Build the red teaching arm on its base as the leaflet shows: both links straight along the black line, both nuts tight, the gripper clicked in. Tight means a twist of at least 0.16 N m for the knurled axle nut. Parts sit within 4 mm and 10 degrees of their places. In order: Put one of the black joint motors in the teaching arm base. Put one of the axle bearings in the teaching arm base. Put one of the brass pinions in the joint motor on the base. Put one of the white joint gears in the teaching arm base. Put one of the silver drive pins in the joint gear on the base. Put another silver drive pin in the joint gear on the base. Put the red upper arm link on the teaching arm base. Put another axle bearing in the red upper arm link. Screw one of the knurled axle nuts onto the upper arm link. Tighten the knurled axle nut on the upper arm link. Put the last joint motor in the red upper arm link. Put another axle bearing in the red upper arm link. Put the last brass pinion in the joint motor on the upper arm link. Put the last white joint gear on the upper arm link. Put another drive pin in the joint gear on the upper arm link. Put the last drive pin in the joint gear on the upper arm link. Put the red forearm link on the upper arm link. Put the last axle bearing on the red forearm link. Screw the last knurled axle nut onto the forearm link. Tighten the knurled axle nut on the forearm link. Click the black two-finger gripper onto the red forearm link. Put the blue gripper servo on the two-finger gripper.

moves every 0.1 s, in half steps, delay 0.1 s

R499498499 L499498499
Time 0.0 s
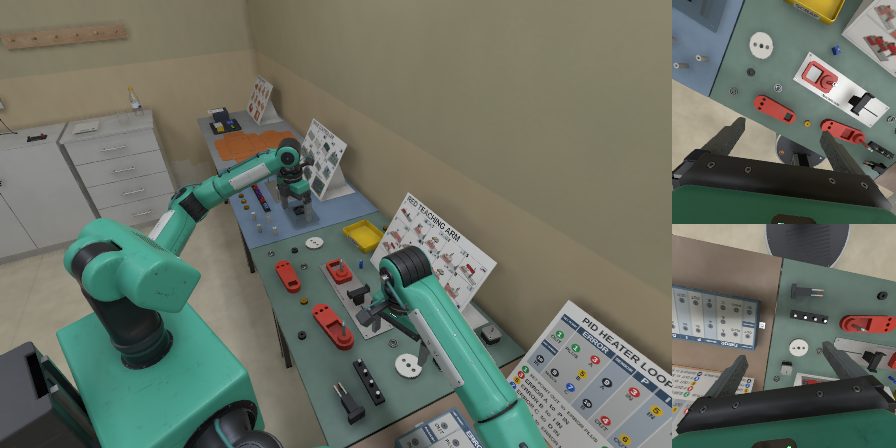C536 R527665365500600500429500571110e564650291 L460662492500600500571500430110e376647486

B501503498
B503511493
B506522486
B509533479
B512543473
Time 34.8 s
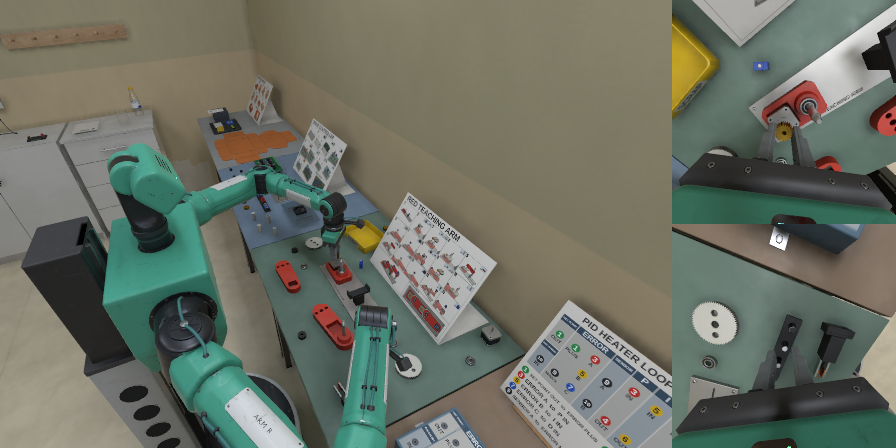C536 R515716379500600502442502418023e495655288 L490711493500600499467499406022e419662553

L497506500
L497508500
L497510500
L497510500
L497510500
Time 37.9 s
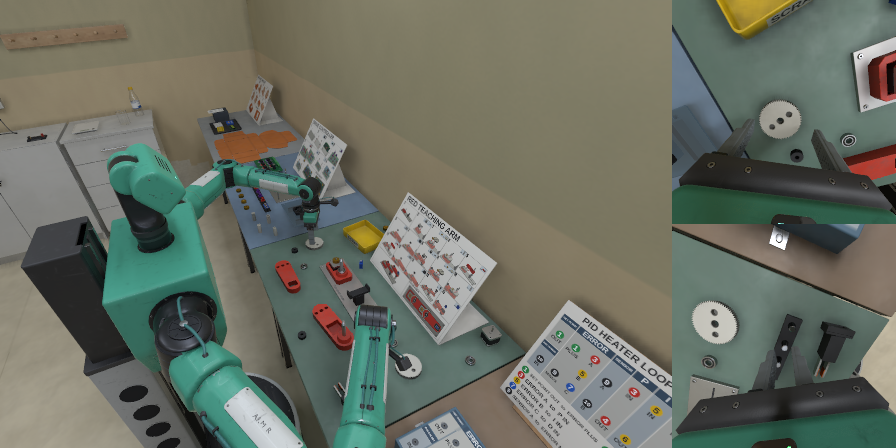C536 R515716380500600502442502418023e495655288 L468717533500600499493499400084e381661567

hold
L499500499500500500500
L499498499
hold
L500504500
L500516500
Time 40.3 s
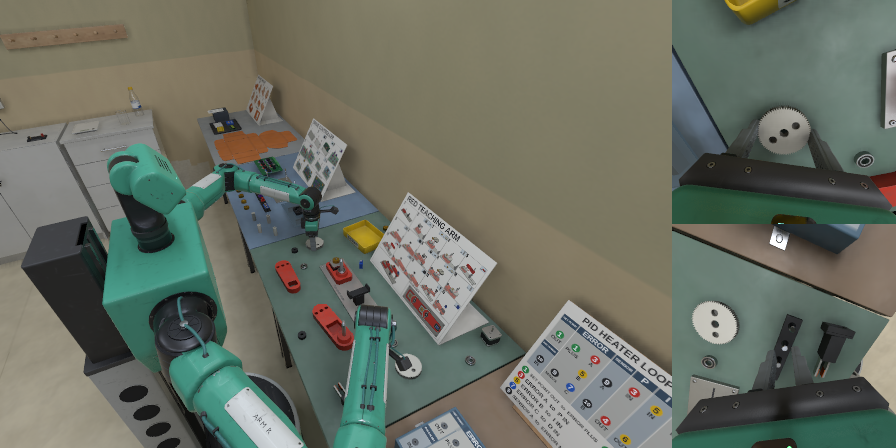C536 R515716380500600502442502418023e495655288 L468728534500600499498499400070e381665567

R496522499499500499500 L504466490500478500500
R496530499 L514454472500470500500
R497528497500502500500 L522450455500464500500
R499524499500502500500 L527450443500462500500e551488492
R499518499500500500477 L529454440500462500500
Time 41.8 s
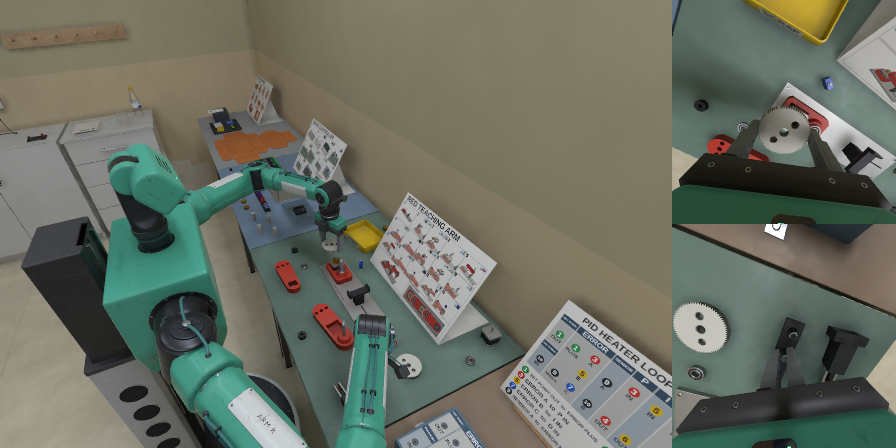C536 R515724379501600501442501419009e495657289 L488701496500600500577500437070e417659555

L529488440499464499500
L522500452499468499500
L513510471499476499500
L505512486500484500500
L500508497
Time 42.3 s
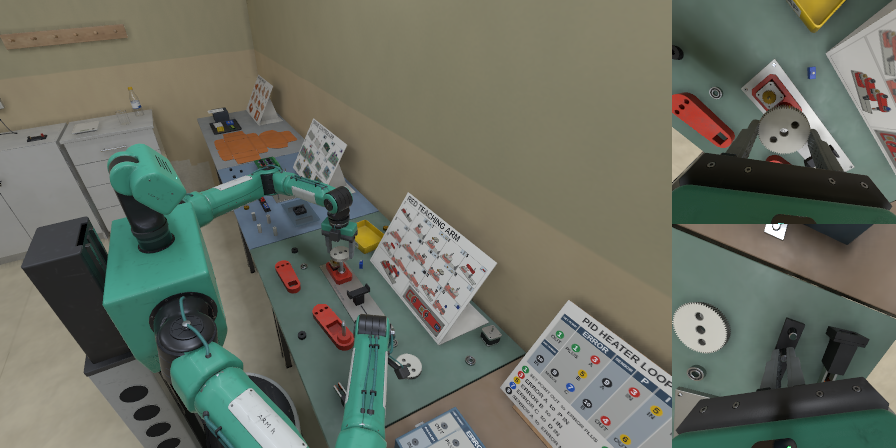C536 R515724379500600501442501419009e495657289 L495700483500600500593500462070e429660547

hold
L497498500
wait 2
L497500500
L497504500
L497508500
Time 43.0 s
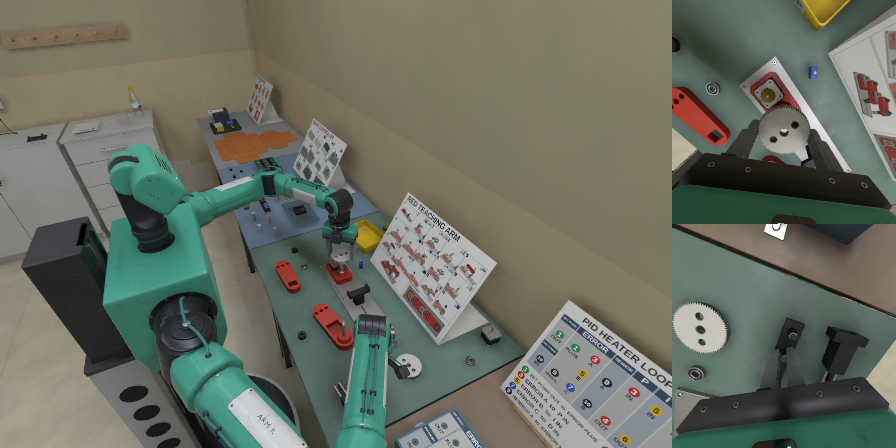C536 R515724379501600501442501419009e495657289 L495701482500600500594500465070e430660546

L497510500
L497510500e500500500
L497510500
L497508503
L497508503
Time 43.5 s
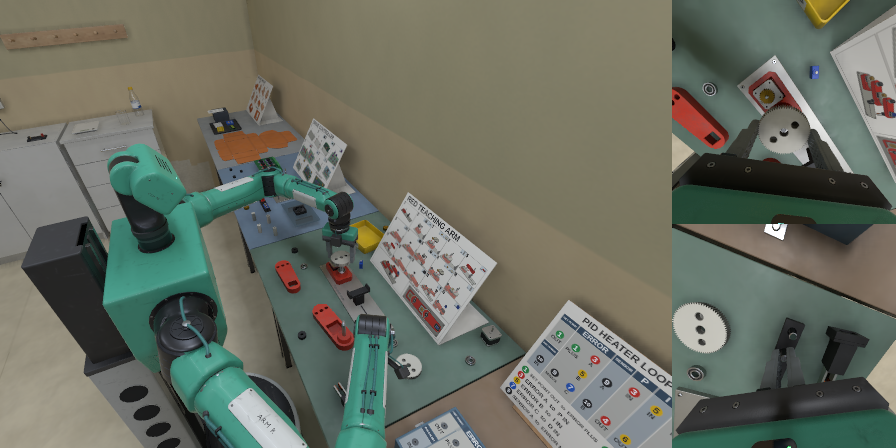C536 R515724379500600501442501419009e495657289 L495704482500600500594500465070e429661546

L499506501
L499506499
L497506500
L497504500
hold
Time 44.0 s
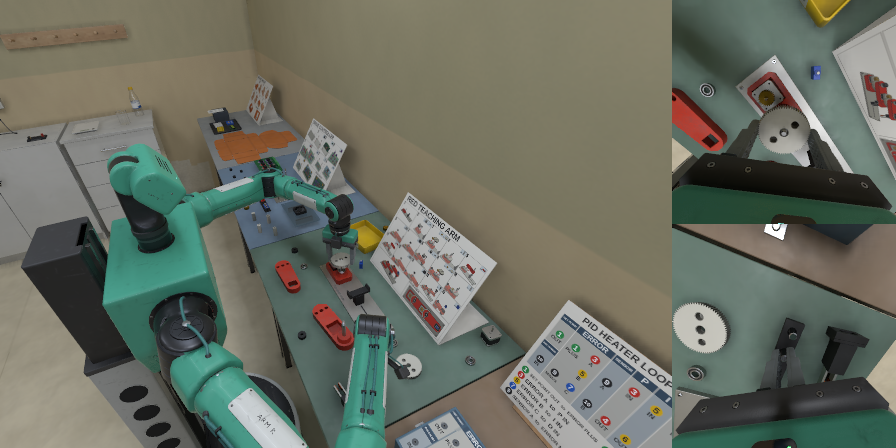C536 R515724379501600501442501419009e495657289 L495706482500600500594500465070e429662546

hold
L497510500
R497496500 L497522500
R499482501 L497528500
R500466506 L497526500
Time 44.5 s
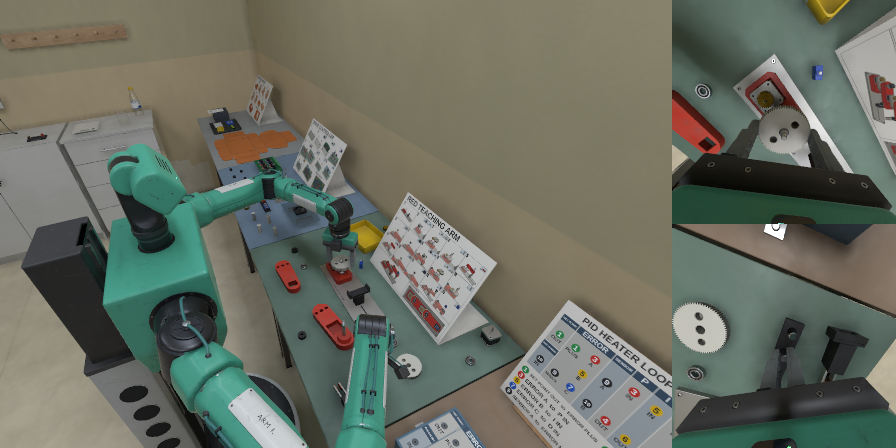C536 R515723379500600501442501419009e495657289 L495709482500600500594500465070e429664546

R504450522500490500500 L497526500
R509444546500480500500 L497526500
R515448573500476500500 L497518500
R516456590500476500500e563488589 L497512500500500500514
R514464601500474500500 L497504500500500500509
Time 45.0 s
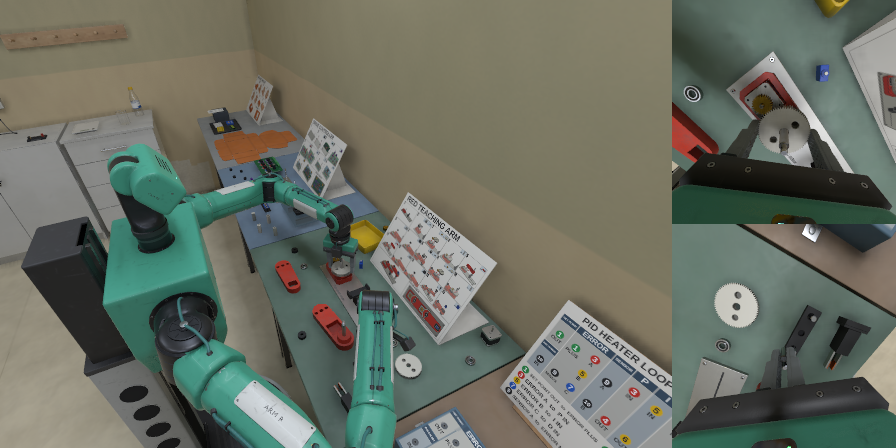C536 R517711390500600501453501412009e501655296 L495715482500600500594500465070e428667546

R511472604500474500500 L499502501
R508478607500476500500 L500482503
R506480607501476499500 L500466508
R500482608501474499500 L506458529
R496486606501474499500e531494606 L511460556500500500461
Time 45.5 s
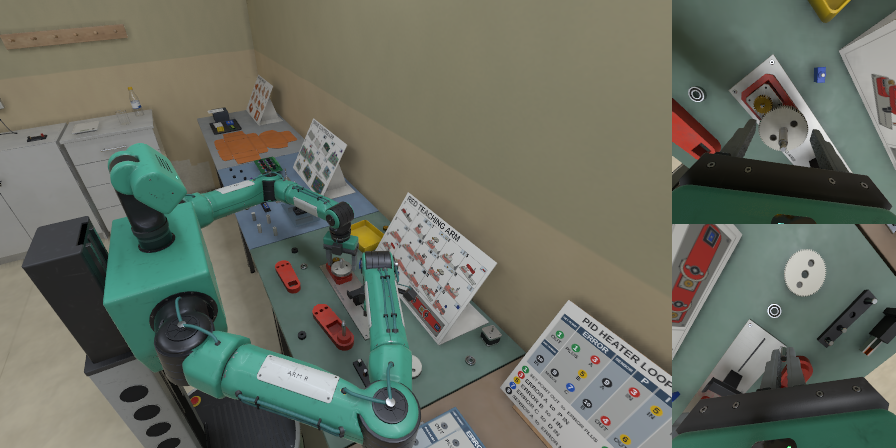C536 R520705418500600501474501403009e515654322 L496712483500600500594500465079e428666546

R491488608500476500500e525490609 L504468579
R489490608500476500500 L488476588
R483492606501474499500 L463482588
R478492604501474499500 L445484579e427490545
R474496603501476499500 L427490566e415490547
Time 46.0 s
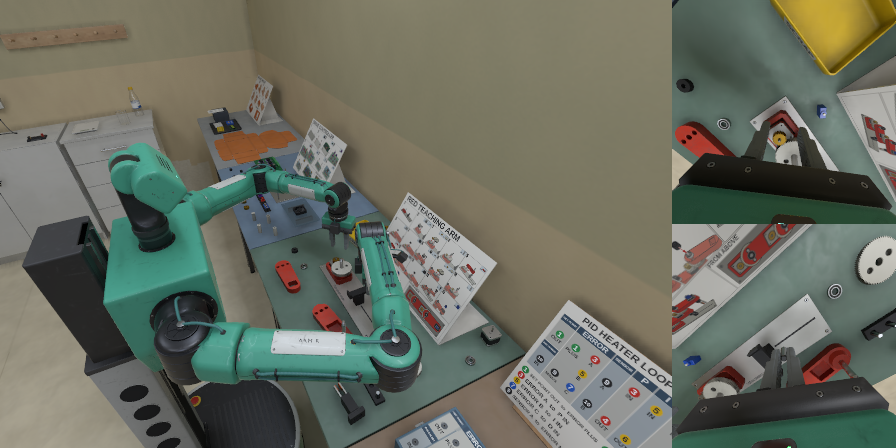C536 R517703446499600501497501400009e520652350 L493705504500600500594500465040e418662554

R470498602501476499500 L418492552e414492541
R466502601501476499500 L413492543500500500500e414494536
R460504598500474500500 L417492535
R456506590500474500500 L431494529
R456510579501476499500e477502585 L445496523
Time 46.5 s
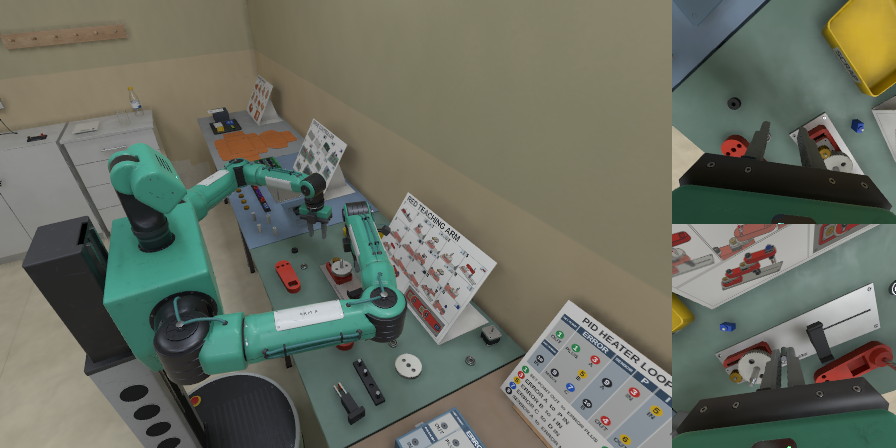C536 R508704472499600500520500402009e518652377 L472704516501600500594499465040e395659564

R463516559503476500500e481504563 L464496516
R471516541503476500500 L478496510
R481516524503480500500 L492498503
R491516510500484500500
R496508502
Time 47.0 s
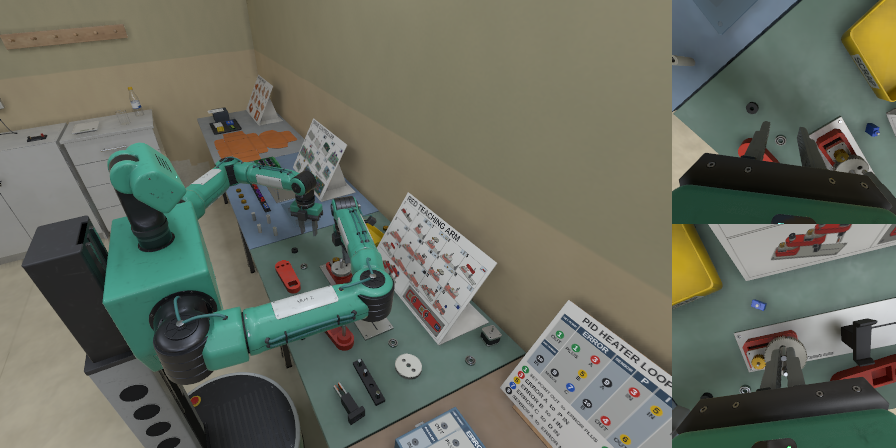C536 R501708485500600501539501408009e514654392 L465703520500600500594500465040e385658567

hold
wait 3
R498498496
R501498493 L500496494
hold
hold
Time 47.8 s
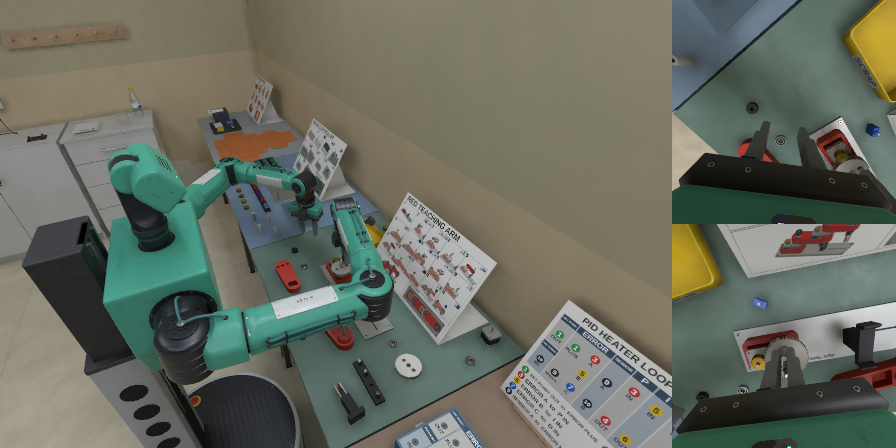C536 R500709485500600500541501409009e513654393 L465703520500600500594500465040e385658567

hold
hold
R497498497503498500500
R496498499 L500498497
R496500499
R496502499501500499500
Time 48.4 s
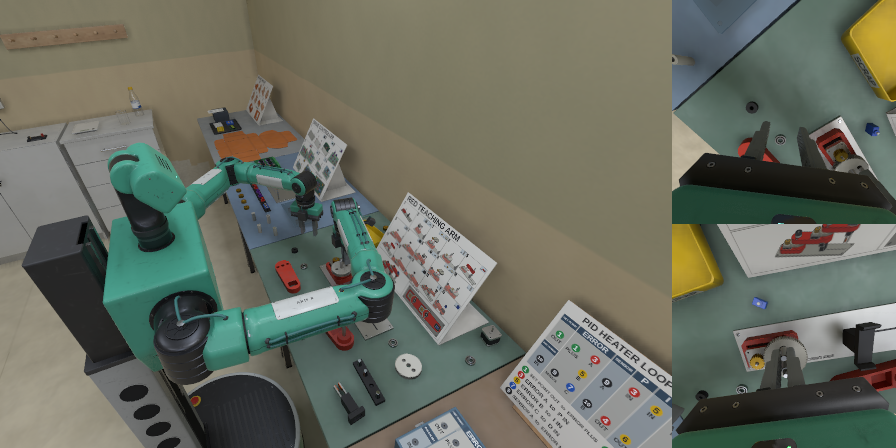C536 R500709485500600502542502409009e514655392 L465703520500600500594500465040e386658567

R499502499
R500504497
R500504497
R500504497
R500506497
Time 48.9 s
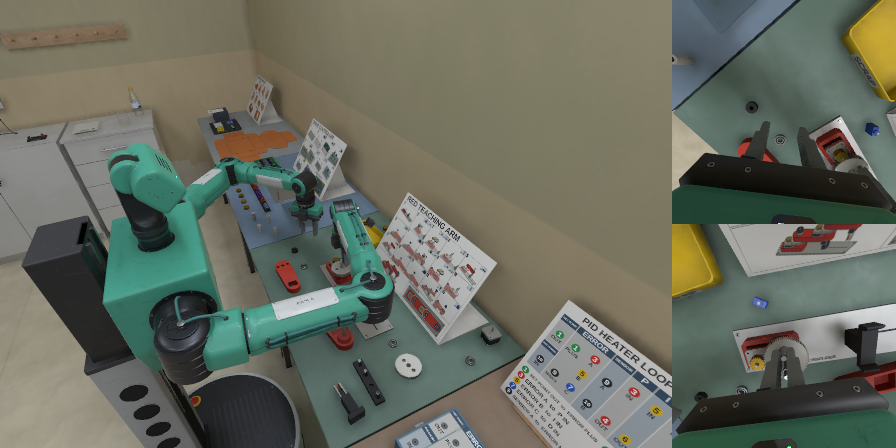C536 R500710485500600502542502409009e514655392 L465703519500600500594500465040e386658567

R500508497
R500510497
R499506499
hold
hold
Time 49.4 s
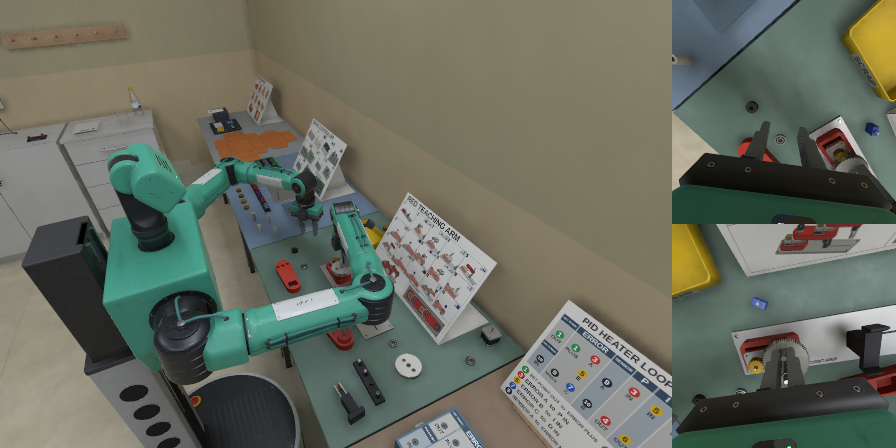C536 R500712485500600502542502409009e513656392 L465703519500600500594500465040e386658567

R500498497
hold
hold
hold
R499500499500500500515
R499500499500500500509
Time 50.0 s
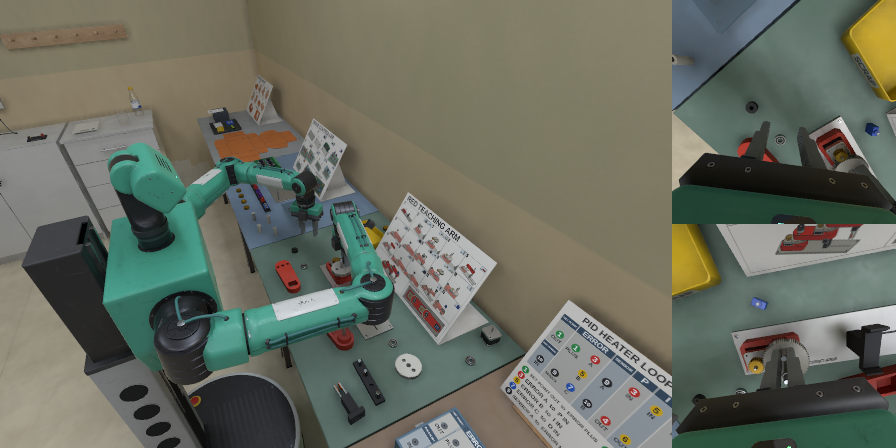C536 R500712485500600502542502409009e513656392 L465703520500600500594500465040e386658567

hold
hold
R500494497
R498482496
R501470493
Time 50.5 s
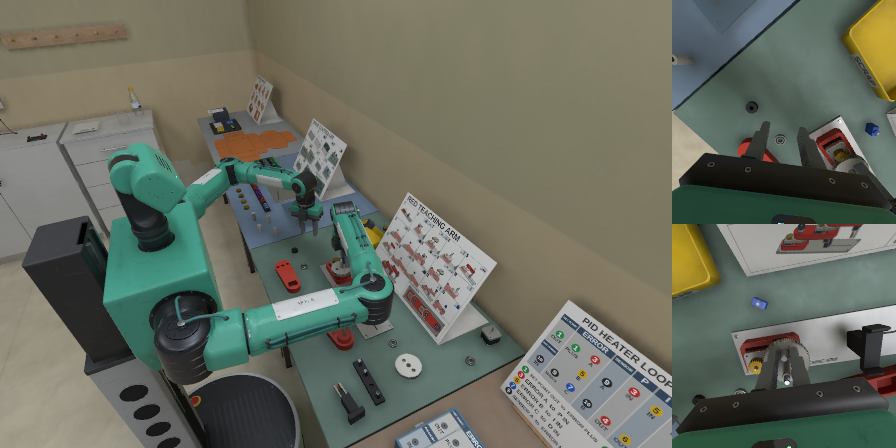C536 R500712485500600502542502409018e513656392 L465703519500600500594500465040e386658567

R516466474
R533468449500500500505
R544478421 L500498497
R546486404e523496405
R541496392e520498397
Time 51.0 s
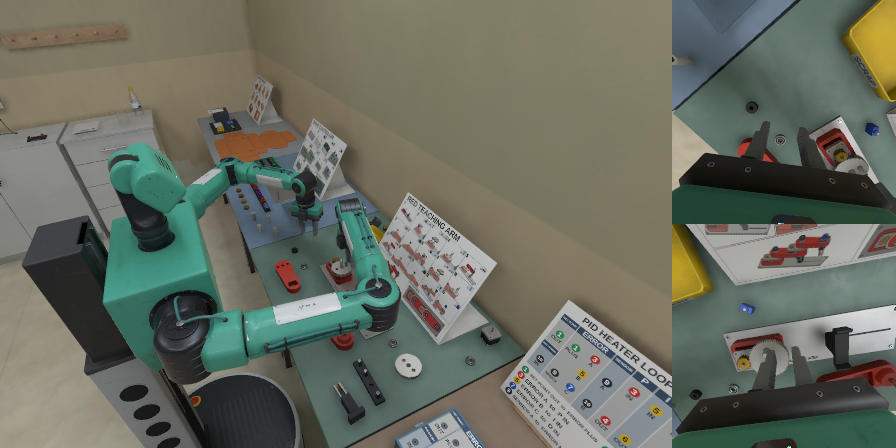C536 R506705476501600502542502409023e517653383 L465703520500600500594500465040e386658567

R531498388e514500394
R522504386e509504392
R515506385e503504387
R508508383
R503506384
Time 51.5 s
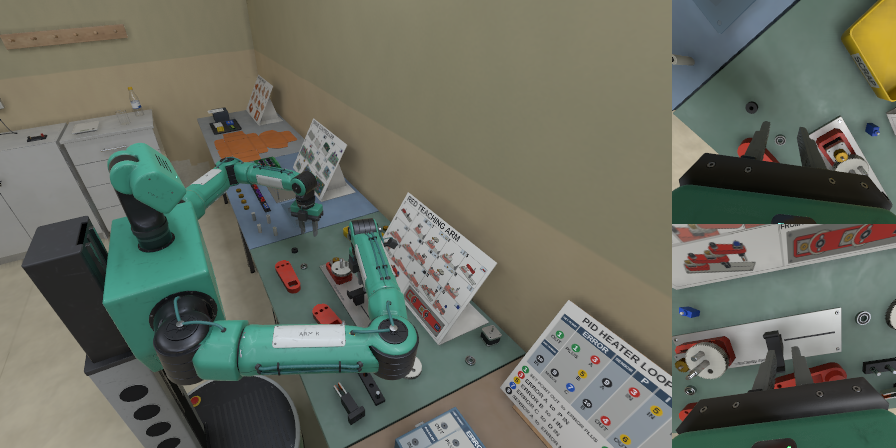C536 R514705447501600502542502409023e521653354 L465704520500600500594500465040e385659567

R497508384499500501500
R491512384
R484516386
R480518388e462498393
R475518397e458498400
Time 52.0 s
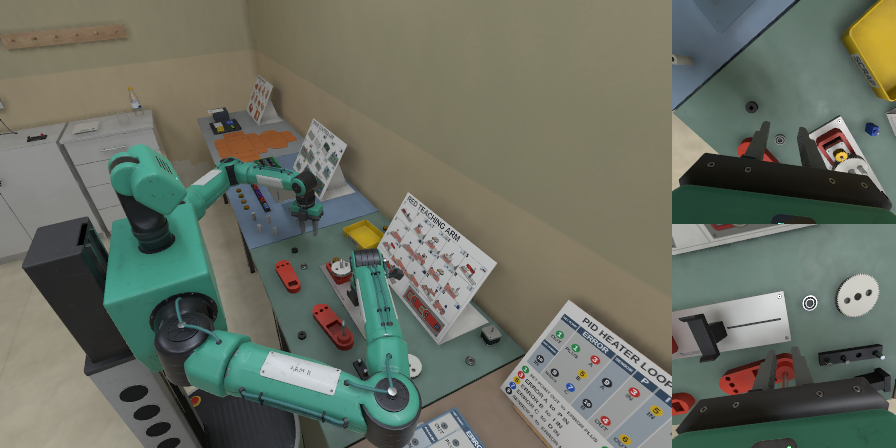C536 R514708418501600502542502409023e515655324 L465703519500600500594500465040e386659567

R474518409
R477522430
R482522449
R487520470
R492516485
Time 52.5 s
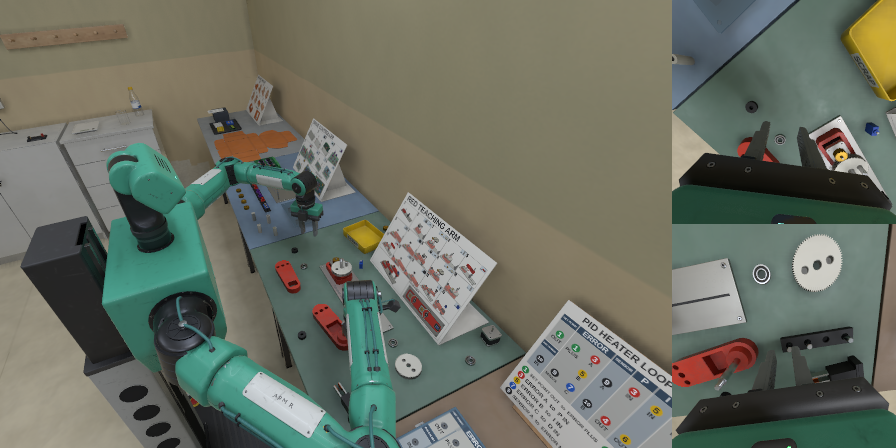C536 R508714397501600502542502409023e506656303 L465703519500600500594500465040e385658567

R497508494
hold
hold
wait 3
R497500503
hold
